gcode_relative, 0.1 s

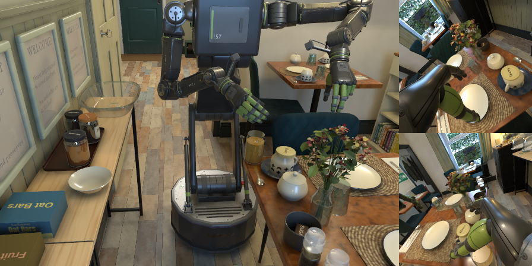R 454 73 966, 20 85 -49, 98 -18 8, 96, tips 15 -12 123, 21 106 124, 4 106 125, -13 107 122, -28 103 103. L 492 293 999, 2 -4 -100, -99 15 -3, 90, tips 15 6 124, 24 -99 125, 7 -100 126, -10 -40 66, -22 -39 59. Camera 1405 -245 1365, -89 9 -45, 9 100 2

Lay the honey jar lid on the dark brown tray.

T1 G91 G1 X2.5 Y1.6 Z4.1 A-3.8 B0.2 C1.2 S96.0
T2 G91 G1 X-4.5 Y17.1 Z6.4 A0.3 B-0.2 C1.9 S90.5
